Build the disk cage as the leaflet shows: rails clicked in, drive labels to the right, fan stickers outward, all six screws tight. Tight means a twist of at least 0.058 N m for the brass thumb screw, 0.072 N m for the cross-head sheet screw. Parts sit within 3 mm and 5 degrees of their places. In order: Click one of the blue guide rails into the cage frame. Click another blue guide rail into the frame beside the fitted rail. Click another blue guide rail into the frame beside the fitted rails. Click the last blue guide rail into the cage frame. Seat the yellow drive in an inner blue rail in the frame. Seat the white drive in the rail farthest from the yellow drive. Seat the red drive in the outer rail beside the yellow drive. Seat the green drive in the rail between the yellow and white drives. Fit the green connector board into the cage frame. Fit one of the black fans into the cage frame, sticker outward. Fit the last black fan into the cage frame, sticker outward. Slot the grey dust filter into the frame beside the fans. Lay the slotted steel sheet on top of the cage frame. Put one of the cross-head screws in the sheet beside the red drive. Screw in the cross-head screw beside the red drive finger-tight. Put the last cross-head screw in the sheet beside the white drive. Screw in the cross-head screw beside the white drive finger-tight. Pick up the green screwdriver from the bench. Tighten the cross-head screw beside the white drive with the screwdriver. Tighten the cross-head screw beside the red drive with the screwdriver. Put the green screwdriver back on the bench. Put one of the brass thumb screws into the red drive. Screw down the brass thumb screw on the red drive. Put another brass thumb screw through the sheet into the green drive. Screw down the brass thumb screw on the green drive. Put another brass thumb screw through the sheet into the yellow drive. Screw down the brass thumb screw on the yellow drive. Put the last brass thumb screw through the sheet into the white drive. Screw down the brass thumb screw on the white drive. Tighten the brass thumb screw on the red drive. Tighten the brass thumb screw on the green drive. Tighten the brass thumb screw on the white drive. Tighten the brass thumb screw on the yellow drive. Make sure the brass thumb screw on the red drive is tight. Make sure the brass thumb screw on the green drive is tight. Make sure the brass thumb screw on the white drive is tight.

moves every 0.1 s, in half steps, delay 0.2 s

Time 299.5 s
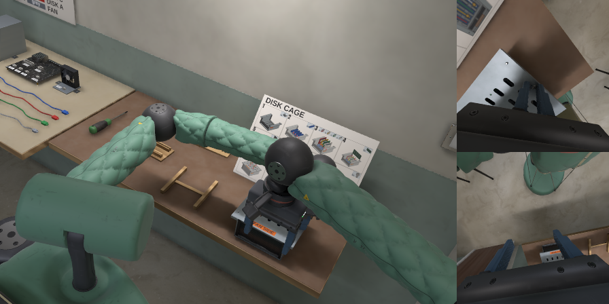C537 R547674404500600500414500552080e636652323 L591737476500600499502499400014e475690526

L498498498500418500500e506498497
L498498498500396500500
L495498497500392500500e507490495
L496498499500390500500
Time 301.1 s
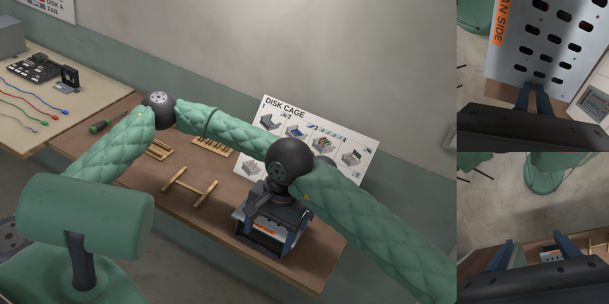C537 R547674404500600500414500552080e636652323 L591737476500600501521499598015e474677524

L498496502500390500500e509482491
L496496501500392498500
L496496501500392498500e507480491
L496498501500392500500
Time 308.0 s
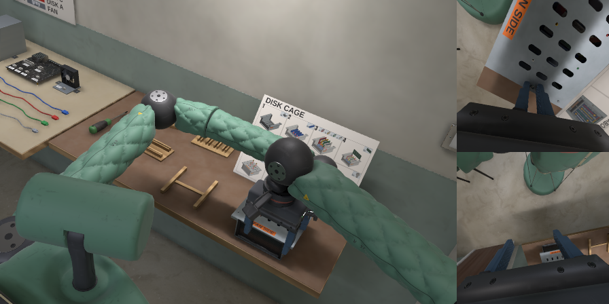C537 R547674404500600500414500552080e636652323 L591737476500600501498499600015e474676523

L496498501500392498500e509482491
L496496501500390500500
L496496501500390500500e507482491
L496498501500392498500
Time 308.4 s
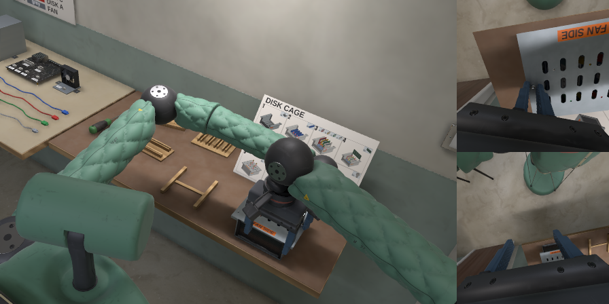C537 R547674404500600500414500552080e636652323 L591737477500600501424499565015e474670522

L496496501500392498500e506478489
L496496501500392500500
L496496499500430500500
L498498498500472500500
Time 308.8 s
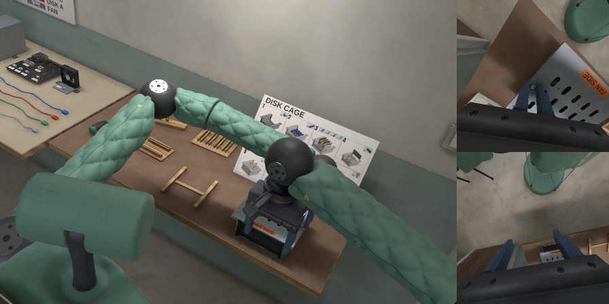C537 R547674404500600500414500552080e636652323 L591736477500600500401500487015e474664520

hold
hold
L496496501500500500497
hold
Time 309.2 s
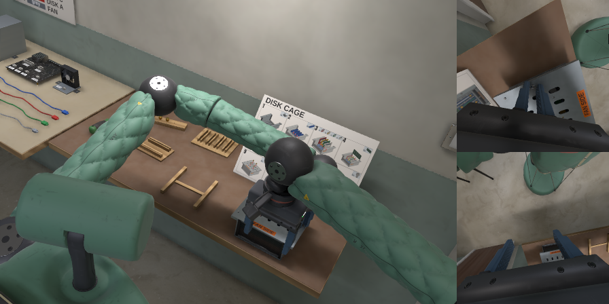C537 R547674404500600500414500552080e636652323 L591737477499600500406499465015e474663520

hold
L498496498500502498497
hold
L498498498500500500497
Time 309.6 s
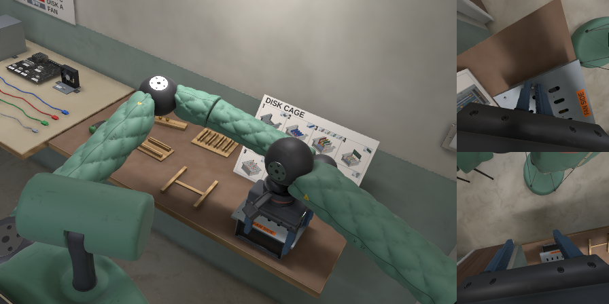C537 R547674404500600500414500552080e636652323 L591737477500600500406500465008e473663520

hold
hold
L498498498500502500500
L498498498500538500500e510516500
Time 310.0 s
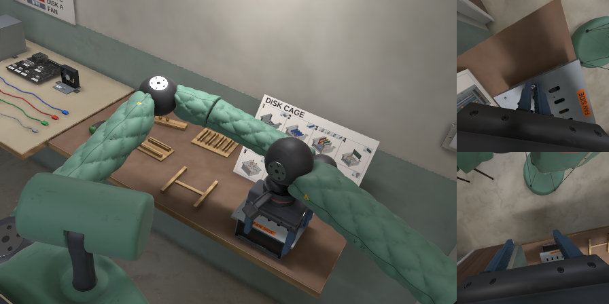C537 R547674404500600500414500552080e636652323 L591737477499600500406499465008e473663520

L498498498500582500500
L498498498500602500500e509538509
L498498498498608500500
L497498496498610500500e509538507
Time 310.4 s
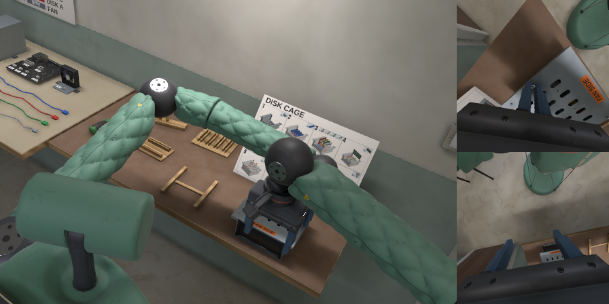C537 R547674404500600500414500552080e636651323 L591737477499600501401499515008e474667521

L497498496500608500500
L497498496500612500500e509536505
L495498497498610500500
L495498497498610500500e509536505
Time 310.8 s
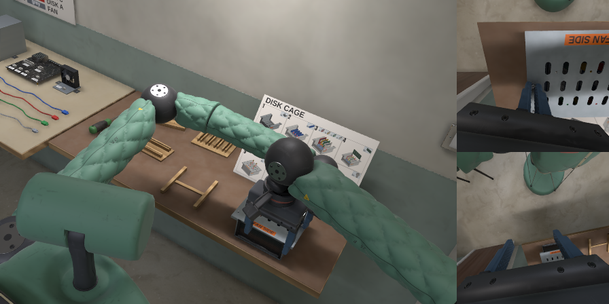C537 R547674404500600500414500552080e636652323 L592737477500600501445499583008e474672523

L495498497500612500500
L493498497500612500500e510532502
L494498499500610500500
L494498499500608500500e510526500
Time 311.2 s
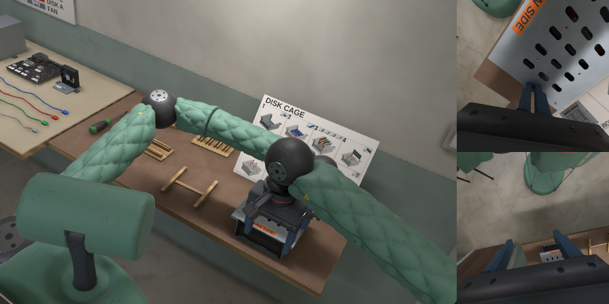C537 R547674404500600500414500552080e636651323 L592737476501600500525499597008e474678524

L494498499500610502500
L494498499500612502500
L494498501500608500500e508526501
L494498501500608500500
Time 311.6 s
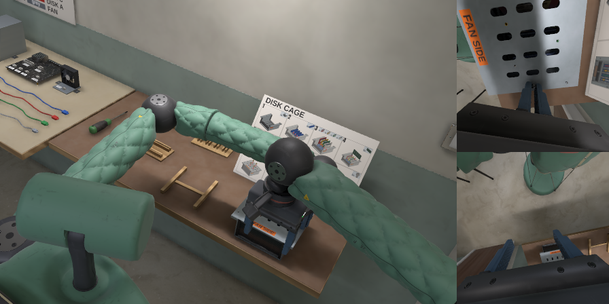C537 R547674404500600500414500552080e636651323 L591737476500600500589500546008e475683525

L494498501500608500500e510522499
L494498503500610500500
L494498503502608500500e510524499
L496498503502606500500
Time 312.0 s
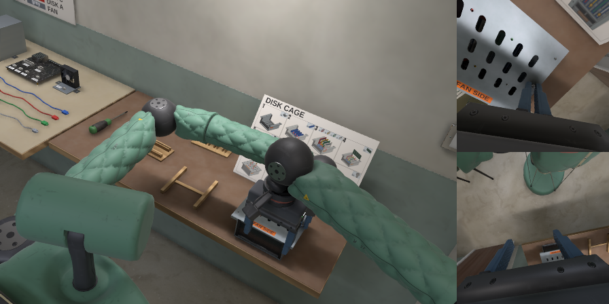C537 R547674404500600500414500552080e636652323 L591737476500600499593500465008e475687525

L496498503500608500500e508520499
L496498503500608500500
L496498503500608500500e506520499
L498498502500610500500
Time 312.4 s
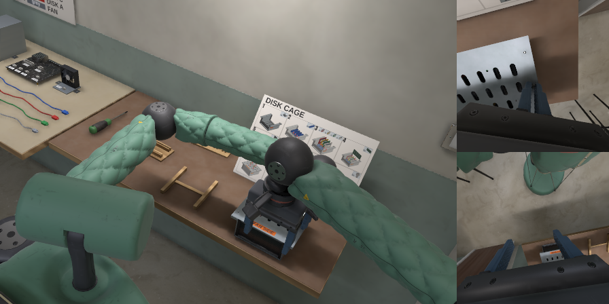C537 R547674404500600500414500552080e636651323 L591737476500600500538500407008e475690526

L498498502500580500500e510514497
L496498501500534498500
L496498501
hold
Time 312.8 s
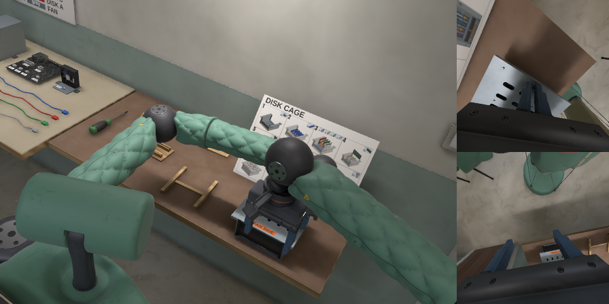C537 R547674404500600500414500552080e636651323 L591737476500600499481499402008e475691526

L496498501500500500511
hold
hold
hold
hold
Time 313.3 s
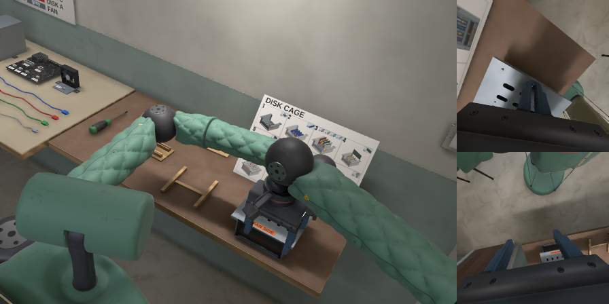C537 R547674404500600500414500552080e636651323 L591737476500600499481499402019e475692526

hold
L485472508500498500533
L467452521500496500500
L436464542500488500500e447486524
L406490561500480502500e415498537
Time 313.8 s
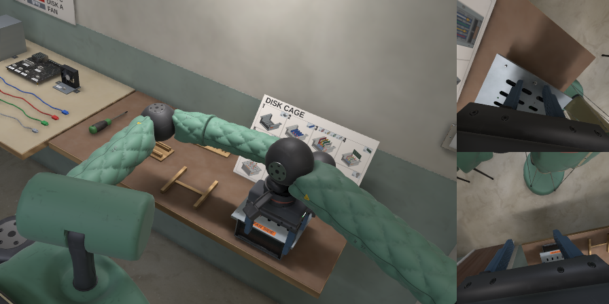C537 R547674404499600500414500552080e636651323 L588732479500600499482499402052e471689528

L394500573500478502500e395510542
L394502573500478502500e398512536
L395502570500480502500e397510530
L396504572500480502500e393514526
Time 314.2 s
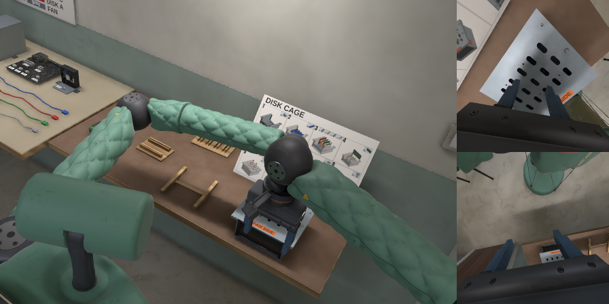C537 R547674404500600500414500552080e636652323 L566731494499600500498500400052e449689536

L395502570500480502500e394512520
L395502570500480502500e391516516
L394504573500480502500e390514511
L394504573500480502500e389510505
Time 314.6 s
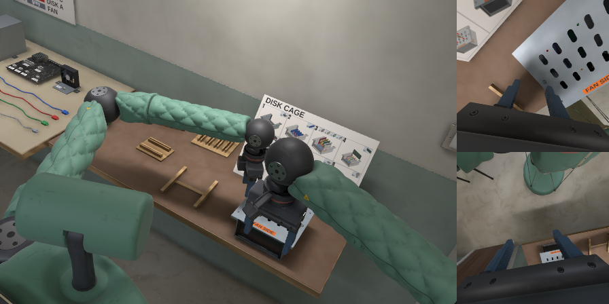C537 R547674404499600500414500552080e636652323 L543733510499600500513500401052e423691541

L394504573500478502500e393518500
L398500572500478500500e398518495
L396502572500480500500e397510489
L393504571498480502500e399512485
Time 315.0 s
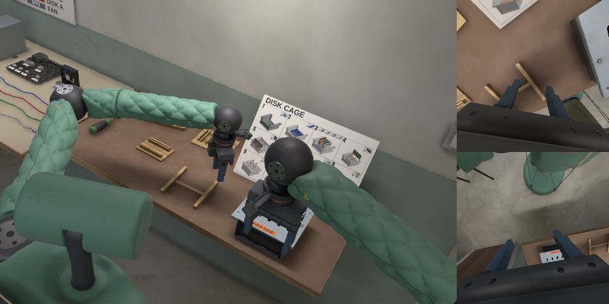C537 R547674404500600500414500552080e636652322 L521734526498600499529500404052e397693541

L397504568498480502500e406512482
L396504572500480502500
L397502570500480502500
L394502573500480502500
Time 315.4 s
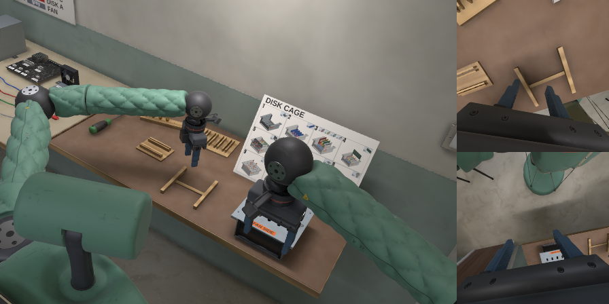C537 R547674404500600500414500552080e636652322 L498735542498600498544500410052e374695537

L394502573500480502500e419506470
L396504572500480502500
L397502570500480502500
L397504570500480502500
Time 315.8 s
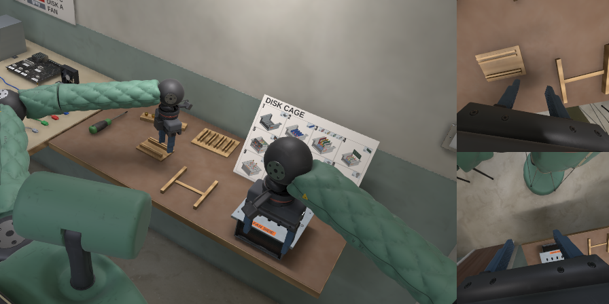C537 R547674404500600500414500552080e636652323 L474736558497600498557500418052e354697529

L399502570500480500500e445504470
L395502570500478500500
L399500568500480502500
L397502570500480502500
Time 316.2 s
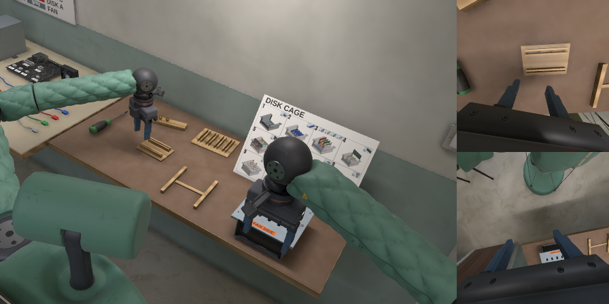C537 R547674404500600500414500552080e636653323 L451738574498600496569499428052e340699522

L397504570500480502500
L397502570502480502500e473498480
L403500565502480502500
L416500557500482502500
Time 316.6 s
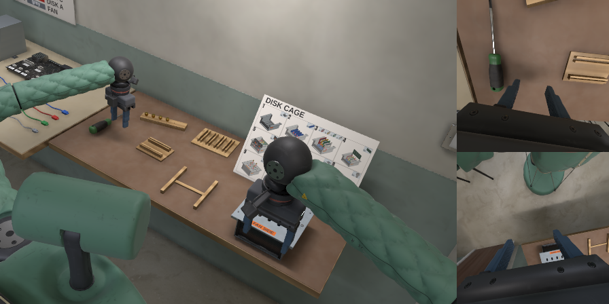C537 R546674404500600500414500552080e636653323 L428739591497600496580500440052e331700516

L443508539500488502500
L474514518
L491510505
hold
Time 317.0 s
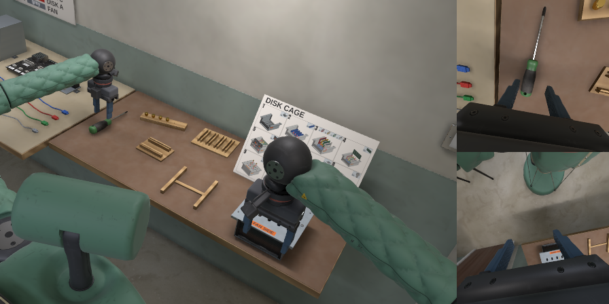C537 R546674404500600500414500552080e636653322 L415742600497600495585500447052e328701513

L501496496500498500500
hold
hold
hold
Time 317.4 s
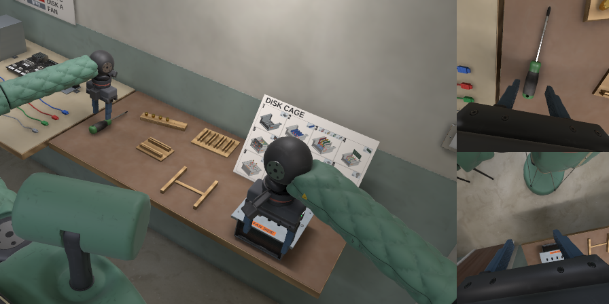C537 R547674404500600500414500552080e636653322 L414742600497600495585500448052e328702513

hold
L503496495
L505494495
hold
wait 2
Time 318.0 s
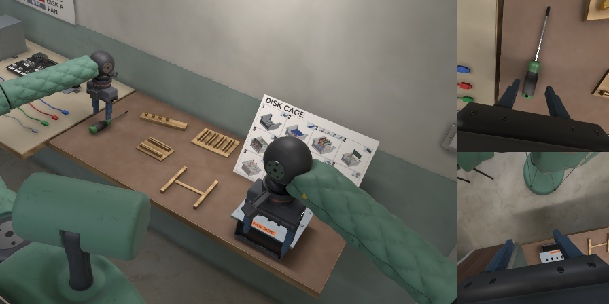C537 R547674404500600500414500552080e636653322 L415742600497600495585500448052e328701513

L498518500502500500500
L496538503
L498542500
L500534498
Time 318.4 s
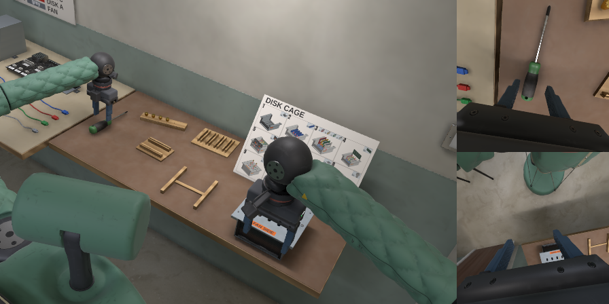C537 R547674404500600500414500552080e636653323 L415747600497600496585500448052e328703513

L500534498
L500530498
L500516498
L502502498
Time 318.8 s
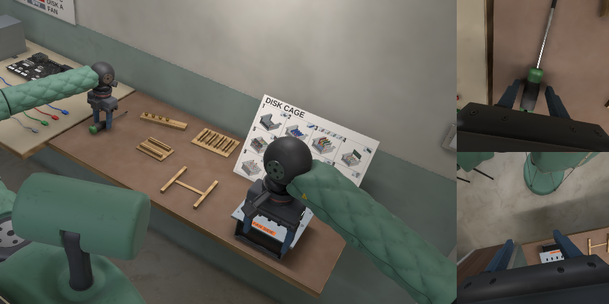C537 R547674404500600500414500552080e636653322 L415755601497600496585500448052e327705513

hold
hold
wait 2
L500496498502500500460
L500496498502500500460
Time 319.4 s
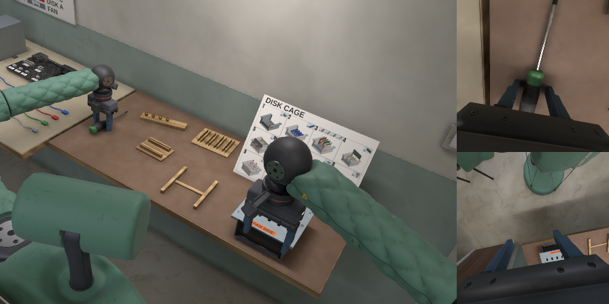C537 R547674404500600500414500552080e636653322 L415756601497600496585500448052e327705513

L499496496500500500460
L499496496500500500461
hold
hold
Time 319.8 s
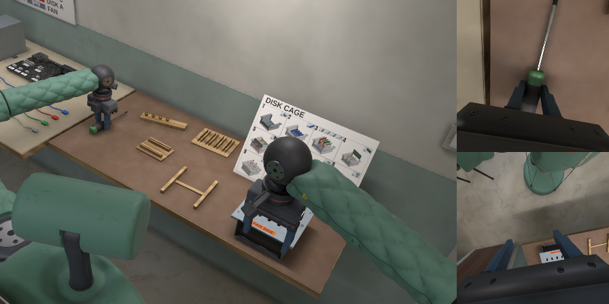C537 R547674404500600500414500552080e636653322 L415756601497600496585500448031e327705513

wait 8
R501498496502500500474 L503460493e509488507
L512428486498500500500e514480510
R501498496500500500500 L545424461496492503500
L575438436493486505500
R502498498 L590448424491484505500
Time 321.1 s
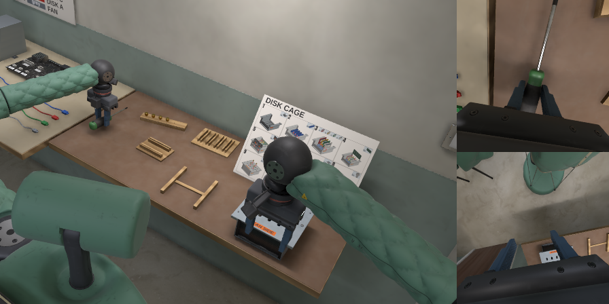C537 R547674404500600500414500552054e636653322 L417747598497600495586500449031e328702514

L591454421488482504500e545486532
L595456417488482504500e552484535
L594456415488482504500e554484534
L593458417488482504500
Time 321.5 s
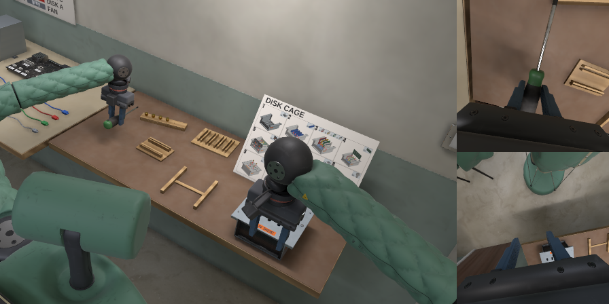C537 R547674404500600500414500552054e636652322 L436736582495599488592500460031e337699519

L595458417488482504500
L595460419488482502500e564488535
L597456417488482502500e568482534
L593456419488482502500e570480532
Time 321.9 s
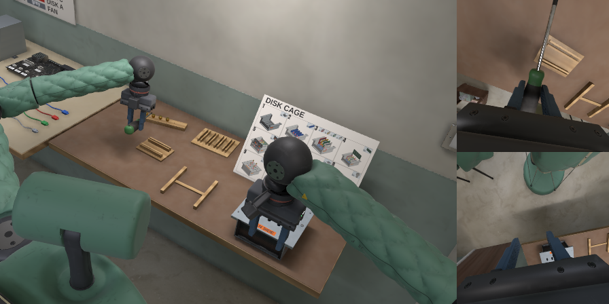C537 R547674404500600500414500552054e636652322 L457728564494598479596500473031e348696526

L595458419490482501500e573482531
L597456417488482500500e577484531
R500498502502498500500 L595458417488484500500e575482527
R501502534513488492500 L595458419490484500500e577480525
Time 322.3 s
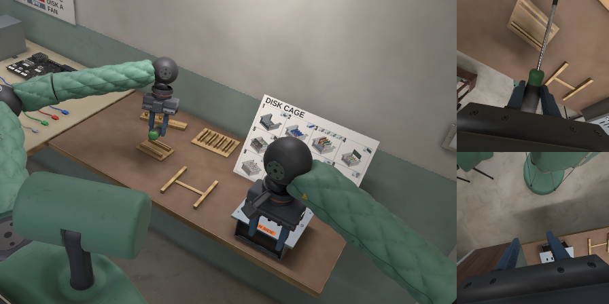C537 R547674404500600500414500552054e636652323 L478719547496596471599501487031e362691532

R505506572528476486500 L595458419490482500500e578480523
R504506605540464484500 L595458419488482500500e580480520
R505506625548458483500 L593458421488482498500e584482518
R502506635554456484500 L597456419488482498500e585482515
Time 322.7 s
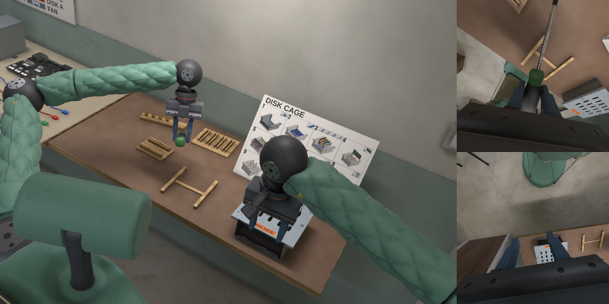C537 R548675415506599514408500540054e637652330 L499710529500593463600500500031e378685537

R500504634557456489500 L593458421490482498500e583480512
R498502634560456495500 L595456419490482498500e586480509
R497502628559456499500 L593456421490482498500e584480506
R496502622555458502500 L590460424490482498500e583484504
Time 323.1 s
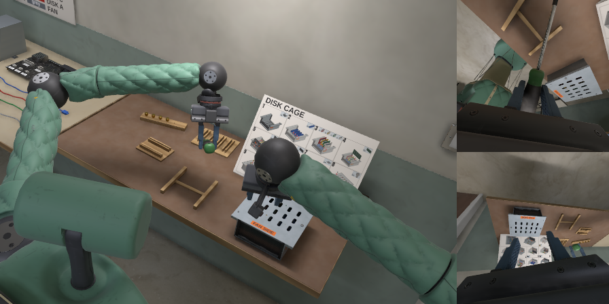C537 R548677446504584553400499507054e640660338 L520701512506589455599500513031e396680539

R494498606549464505500 L579464433491484495500e575488501
R494496578537472507500 L557472451493490495500e557492500
R493498550523482505500 L534482469495494497500e538500500
R495496521512492502500 L510490486498496498500e520504501
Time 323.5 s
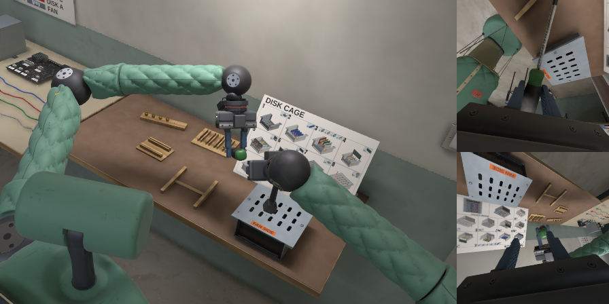C537 R547678471482559579402500478054e644674342 L539694496513586450597500525031e411675539

L499494496e510504500
R496496499
hold
hold
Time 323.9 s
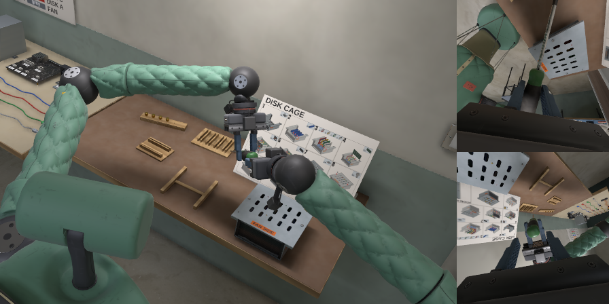C537 R547677475477553582404500472054e645677343 L542692493515585449596500527031e413675539

R498498500
hold
hold
hold
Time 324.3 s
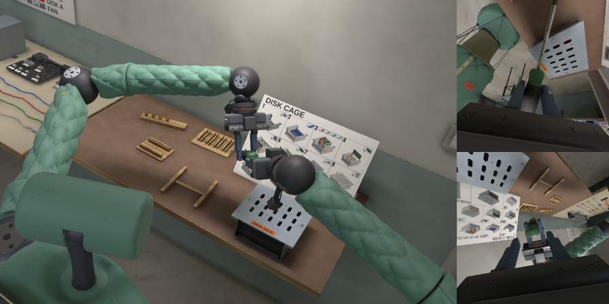C537 R547677475477553582404500472054e645677343 L542692493515585449596500527031e413675539

hold
R496496501 L494498501
R494496501
hold
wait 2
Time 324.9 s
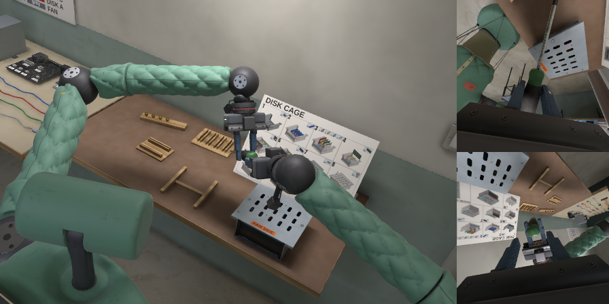C537 R547677475477553582404500472054e645677343 L542692493515585449596500527031e412675539

R491512520
R484526539502500502500
R481530547
R483528545e498508551 L496498501
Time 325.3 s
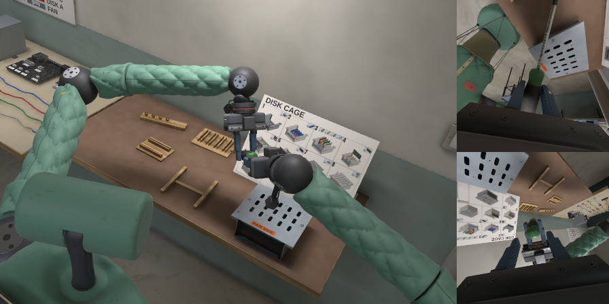C537 R546680480476552582404500472054e645678348 L542692493515585449596500527031e412675539

R484524541
R485522537
R489512522
hold
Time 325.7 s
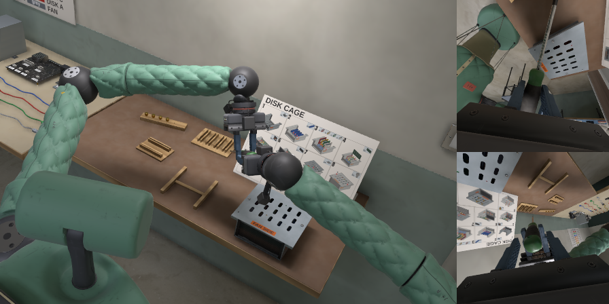C537 R543687489476552582404500472054e644679358 L542693493515585449596500527031e412675539

hold
L498496498
hold
hold
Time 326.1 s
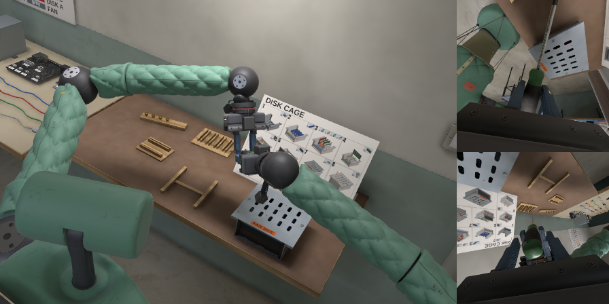C537 R542687490476552582404500472054e644679359 L542692493515585449596500527031e412675539

R498498498500500500460
R498498498500500500460
R498498498500500500460
R496496499500500500461
R496496499
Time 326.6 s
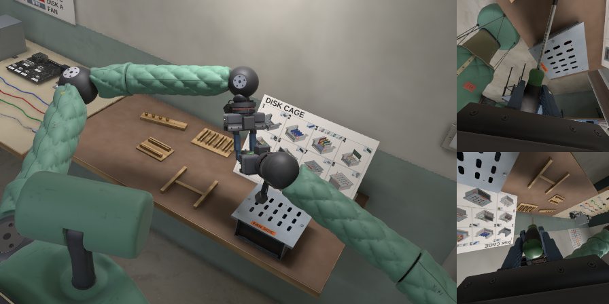C537 R543687490476552582404500473033e644679359 L542692494515585449596500527031e412675539

hold
hold
hold
L498498498500500500523
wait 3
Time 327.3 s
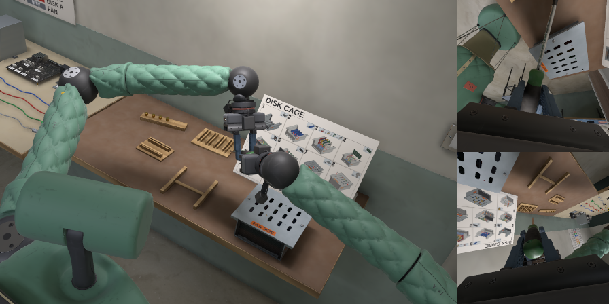C537 R542687490476552582404500473032e644679359 L542692494514585449596500527042e412675539

hold
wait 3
L494472515
L487446532
L471432547e487484496
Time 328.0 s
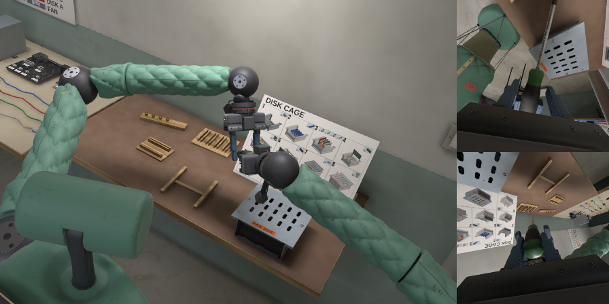C537 R542687490476552582404500472032e644679359 L542690495515585449596500527054e412674539

R502498498498504498500 L454434557e473486496
R527500494485520496500 L432456561e451504499
R555502490469540495500 L416482561e435516500
R580504484453560497500 L412494560e431520498
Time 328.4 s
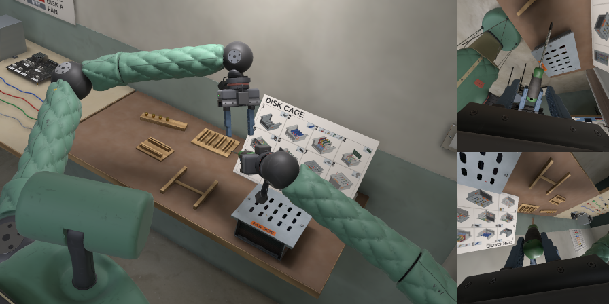C537 R545687490482556581402500479032e644677359 L532678507515585449596500527054e404671538

R596502478446572502500 L421496550e443520498
R603502472443576511500 L444498533e465516499
R600502469444578517500 L470498517e486510500
R598500467447578526500 L489498506
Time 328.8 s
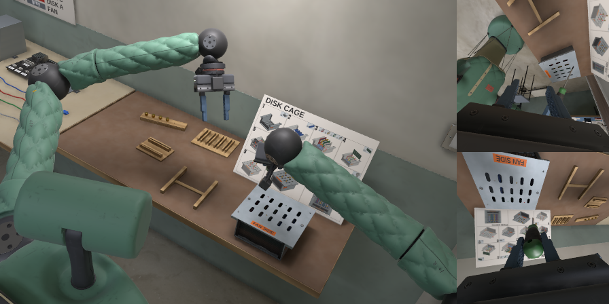C537 R566689485515583553405498530032e639663362 L515677518515585449596499527054e389674537

R590498468452576533500e493492519
R583498471459572537500e499504508
R567496476469564535500e505514503
R544504483482544525500e506518501
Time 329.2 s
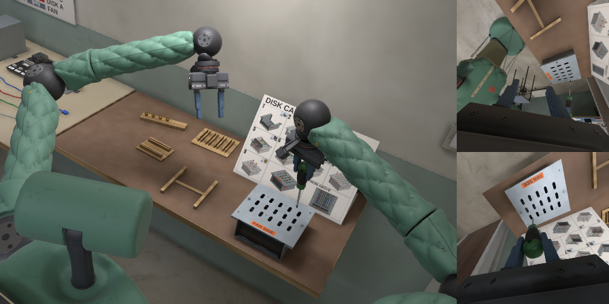C537 R585689479511599510436499577032e638660364 L514678520515585449596500527054e388675537

R521514491492520511500
R507510495
hold
hold
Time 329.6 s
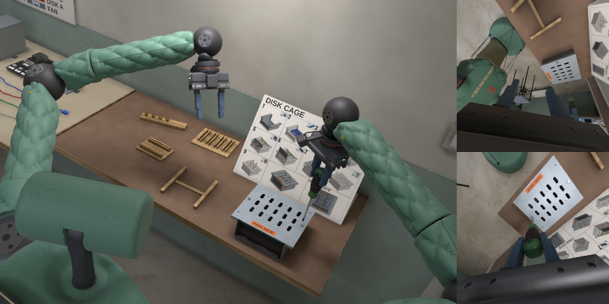C537 R592692477500600500454500589032e639663363 L514678519515585449596500527054e388674537

hold
hold
R500498498 L502498498
R502498498
hold
